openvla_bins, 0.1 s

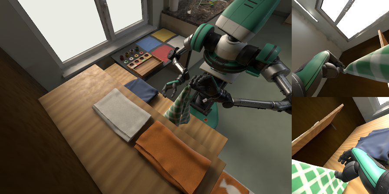R 163 -10 931, -20 91 -38, -98 -14 16, 32, tips 15 23 124, 21 70 125, 4 70 125, -12 70 121, -28 72 109. L 204 -53 600, -88 14 -45, 22 97 -13, 0, tips 13 -53 121, 22 -53 127, 4 -51 128, -12 -47 122, -28 -49 109. Base. Camera 949, -6 -58 -81

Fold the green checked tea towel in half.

128 128 128 128 128 128 86 128 128 128 128 128 128 128 128 128 128 128 128 128 128 128 128 128 128 138 125 130 0 128 128 128 128 128 128 128 128 128 128 128 128 128 128 128 128 128 128
